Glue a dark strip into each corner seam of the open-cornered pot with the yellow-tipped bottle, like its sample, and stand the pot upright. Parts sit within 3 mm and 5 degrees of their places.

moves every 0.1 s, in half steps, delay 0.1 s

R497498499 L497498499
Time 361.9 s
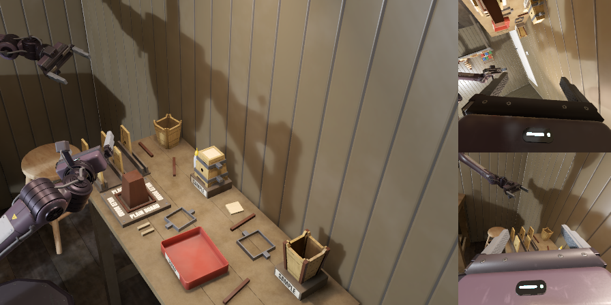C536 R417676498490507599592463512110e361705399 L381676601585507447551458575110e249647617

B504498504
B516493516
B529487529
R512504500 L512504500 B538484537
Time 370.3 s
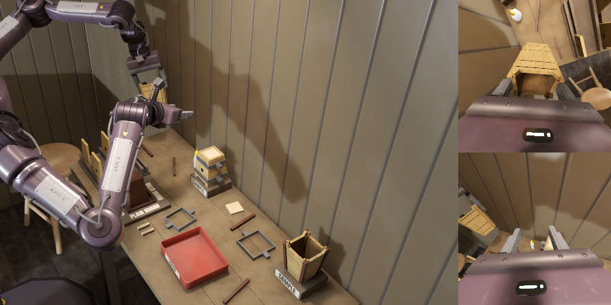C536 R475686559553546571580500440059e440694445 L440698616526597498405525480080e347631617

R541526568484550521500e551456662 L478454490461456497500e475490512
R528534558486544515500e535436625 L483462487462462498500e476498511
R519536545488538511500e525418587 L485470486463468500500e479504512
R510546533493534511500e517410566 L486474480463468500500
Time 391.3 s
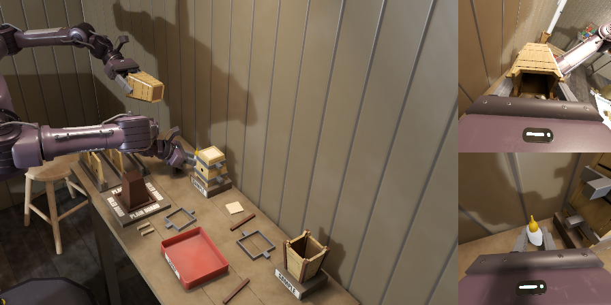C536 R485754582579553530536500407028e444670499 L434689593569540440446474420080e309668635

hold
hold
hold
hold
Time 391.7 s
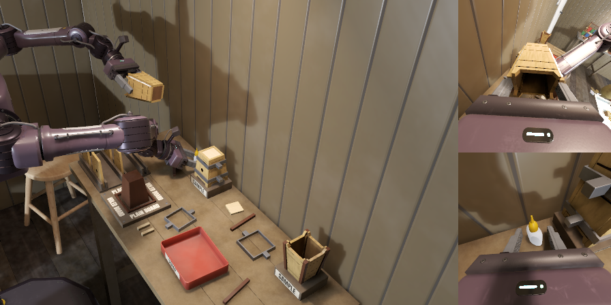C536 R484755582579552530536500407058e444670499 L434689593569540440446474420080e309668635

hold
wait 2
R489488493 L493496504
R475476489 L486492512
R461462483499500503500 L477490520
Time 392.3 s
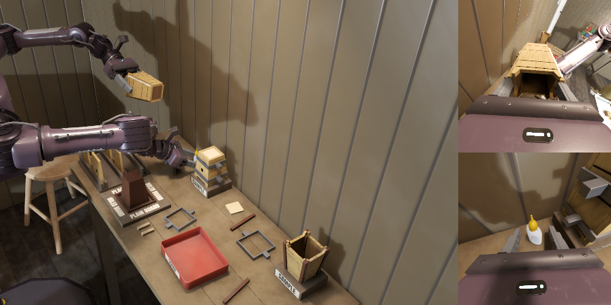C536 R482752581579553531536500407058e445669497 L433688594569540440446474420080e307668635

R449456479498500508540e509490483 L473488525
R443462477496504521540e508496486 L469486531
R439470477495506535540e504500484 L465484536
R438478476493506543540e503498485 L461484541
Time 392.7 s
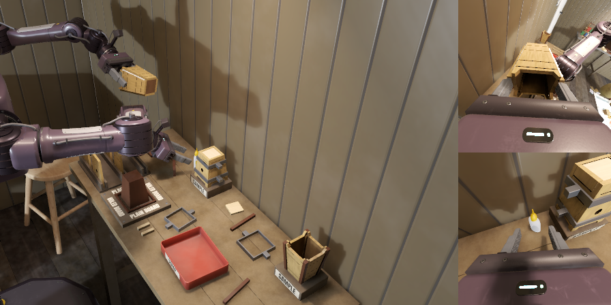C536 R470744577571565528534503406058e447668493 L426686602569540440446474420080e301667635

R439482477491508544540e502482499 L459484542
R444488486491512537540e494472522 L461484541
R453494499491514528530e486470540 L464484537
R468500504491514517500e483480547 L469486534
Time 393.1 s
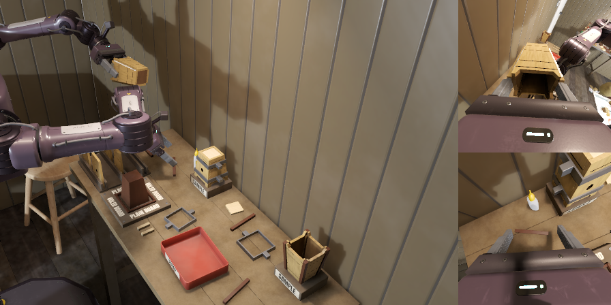C536 R459742574553582520527505404102e447664493 L419683610569540440445475420080e295665634

R479504507493514508500e481488548 L473488529
R485514511493514504500e475492553 L479490519
R493520511494514501500e472494553 L484492512
R500524509497510502500e478492538 L491496505
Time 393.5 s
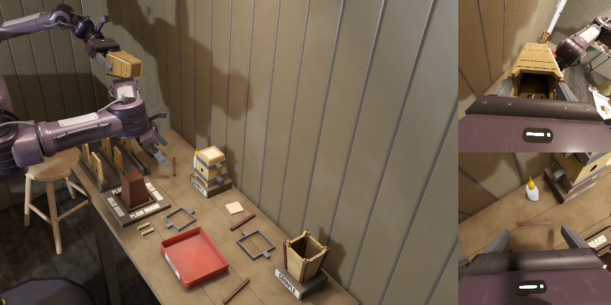C536 R455745577550586508515500401110e441660506 L413681617569540440445474420080e290664633

R509526504498506501500e484494525
R509516500500502500500e492498514
hold
hold
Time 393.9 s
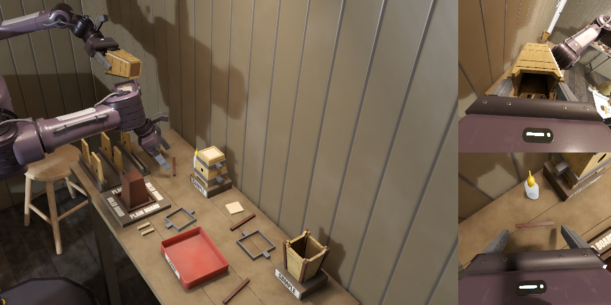C536 R456749578550587506512500401110e439659509 L413681617569540440445474420080e290664633

hold
hold
hold
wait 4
L500498496
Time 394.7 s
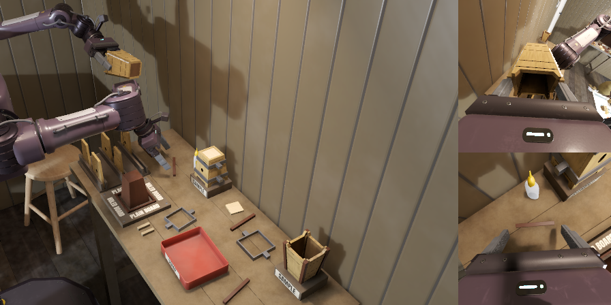C536 R456749578550587506512500401110e439659509 L413681617569540440446474420080e290664633

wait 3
R505508497e496498505
R512520498e493496511
R520526498e494504513
R521530500
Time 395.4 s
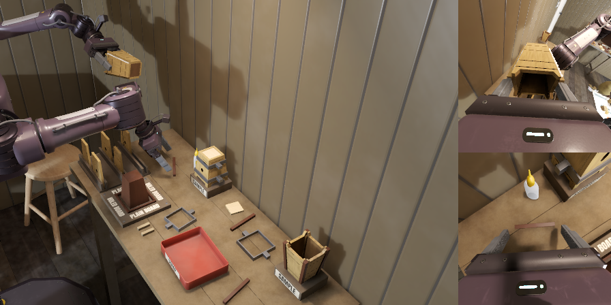C536 R458752578550587506512500401110e438659510 L413681617569540440446474420080e290664633

R518528499
R512522498
R507512496
hold
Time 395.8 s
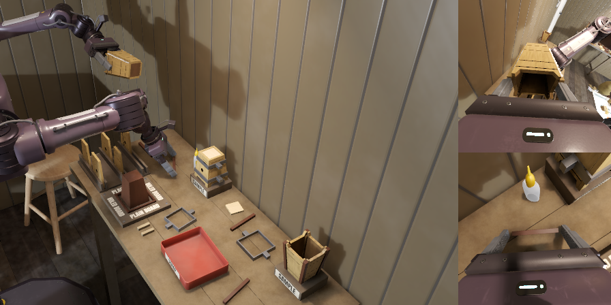C536 R462758579550587506512500401110e438662510 L413681617569540440445474420080e290664633

hold
R499498498502500499480
hold
hold
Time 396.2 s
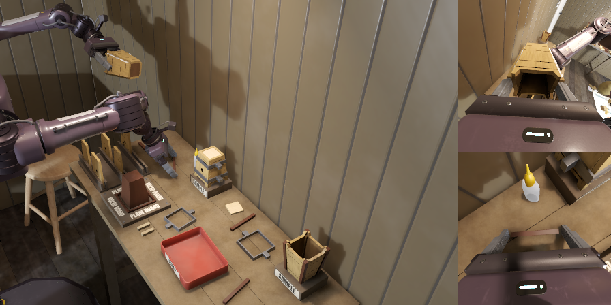C536 R462758579550586506512500401110e438662510 L413681617569540440445474420080e290664633

hold
hold
hold
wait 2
R493480495 L504500491
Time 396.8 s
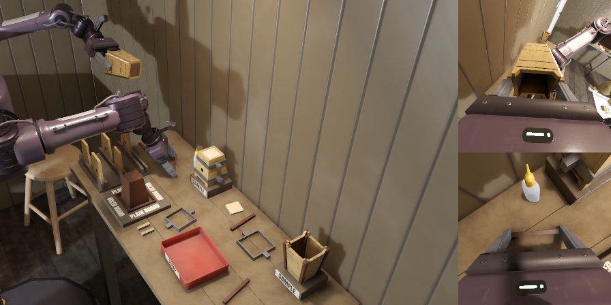C536 R462758579550586506512500401101e438662510 L413681617569540440445474420080e290664633

R486458492501496502500 L510502485
R477438483503486505500 L511502480
R466424473507476508500 L513502479
R459418461509464511500 L519504473
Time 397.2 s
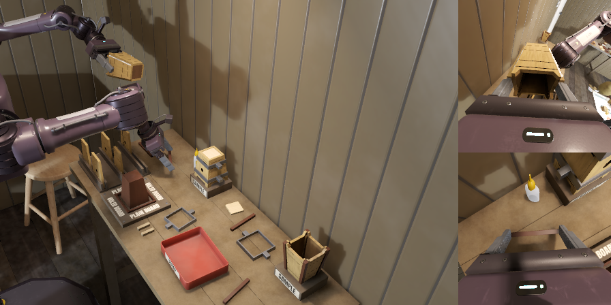C536 R457745576546588514522503403101e443653501 L415682614569540440446474420080e292665633

R454416452512454516500 L522506467
R450416448514450517500e525458362 L526508465
R450414448514448517500 L528508464499500498500
R449410455512448516500 L529510465
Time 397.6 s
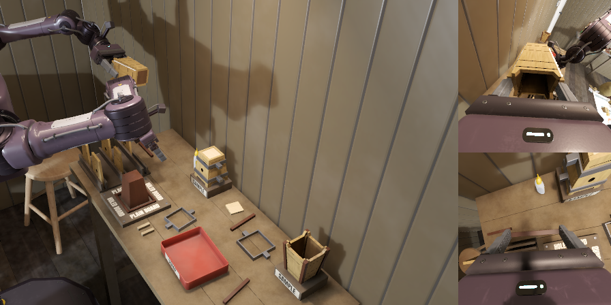C536 R448729566530589533551515415101e448646480 L421684608569540440445474420080e295666634

R451406463509450516500 L530510464
R457402476505456513500 L530510464
R462398494501462511500 L529510465
R471396514496470505500e486454512 L525508467
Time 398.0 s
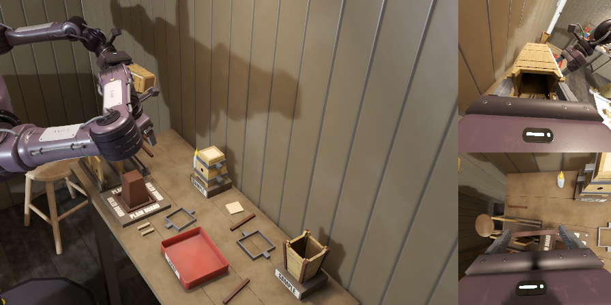C536 R437705560504589545577526441101e446640455 L428687599569540440445474420080e303668635

R478398531492476502500e484440544 L523506471
R485402546490484499500 L517506477
R491408556488492495500 L512506481
R495412560485494495500e450416593 L511504482
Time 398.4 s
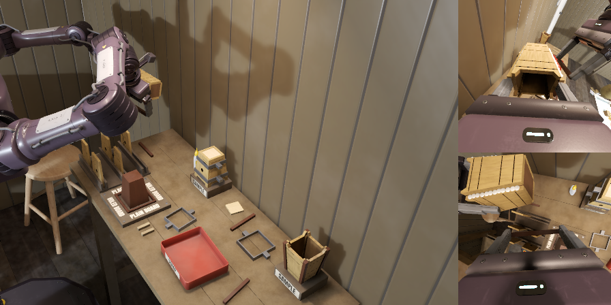C536 R434686568499592540583523450101e443630463 L433688595569540440445474420080e307669635

R497418559485496495500e428408587 L510502485
R499434551489498493500e435434576
R500460541493498495500e449460564 L499498494
R503490530496498498500e466478545
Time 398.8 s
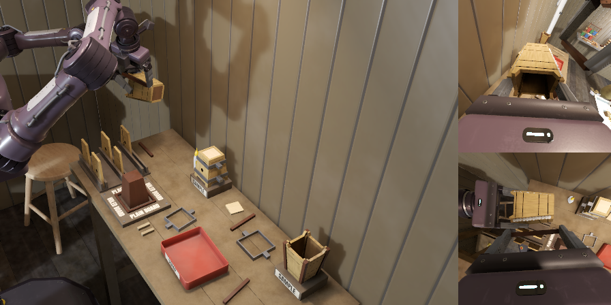C536 R434671581502595530586514450101e430613482 L434689593569539440445474420080e309670635

R507512521e487498530 L500498496
R507514508
hold
R498500497
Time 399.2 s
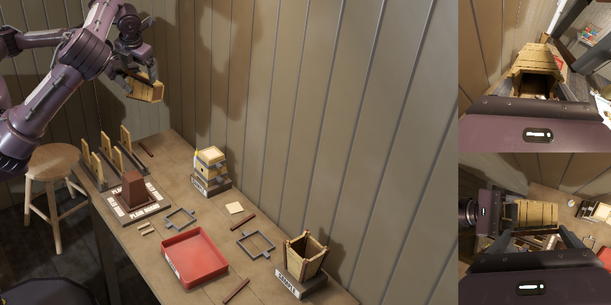C536 R435672585502596529586513451101e426610488 L435689593569540440445474420080e309670635

hold
hold
hold
hold
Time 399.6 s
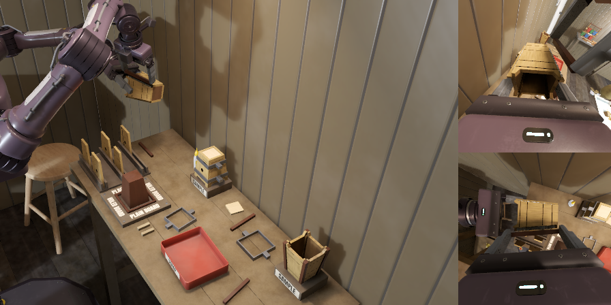C536 R435672585503596529586513451101e425610488 L434689593569539440445474420080e309670635

hold
hold
hold
R499504498499500498500
R500510500496500498500
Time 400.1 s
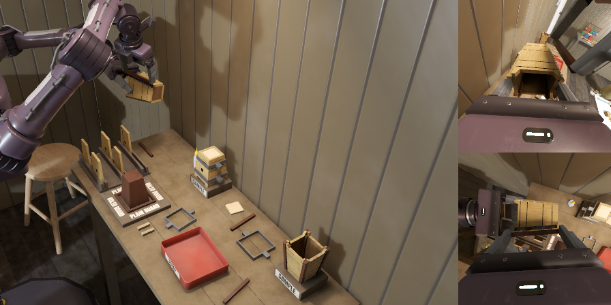C536 R435672585503596529586513451101e426611488 L434689593569540440445474420080e309670635

R499514503
R500512504
R501510502
R502508499
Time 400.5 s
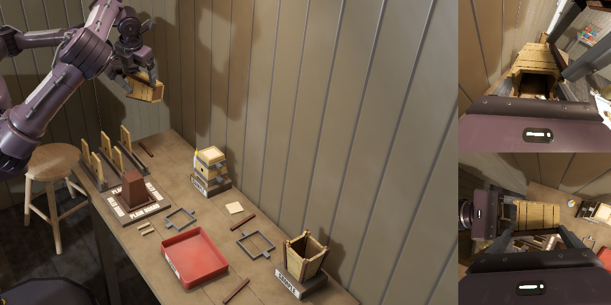C536 R435676587503596528586511450101e425611491 L434689593569539440445474420080e309670635

R501504497
hold
hold
R499502498500500500510
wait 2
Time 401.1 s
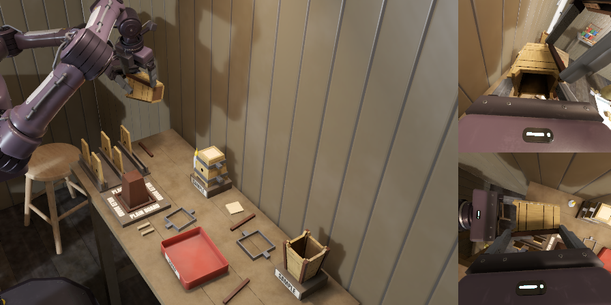C536 R435676587503596528586511451101e426612491 L434689593569540440446474420080e309670635

hold
hold
hold
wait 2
R499480489
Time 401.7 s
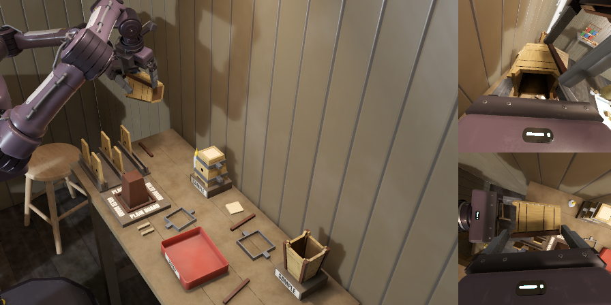C536 R435676587503596528586511451110e426612491 L434689592569539440445474420080e309670635

R498466480
R501470469501504497500
R509486460501510497500
R526510444499518498500
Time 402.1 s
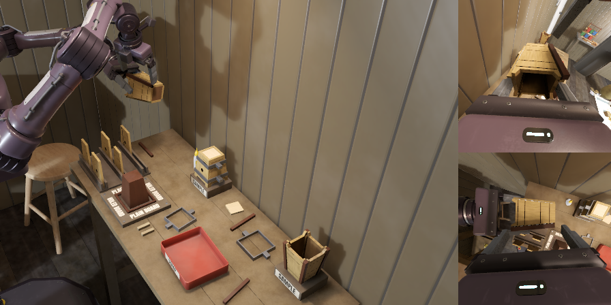C536 R436671581506596528584510447110e425610486 L434689593569539440445474420080e309670635

R539530432498524497500
R545542421499530494500
R548546415499532494500e524516440
R549548412499532494500e520518442
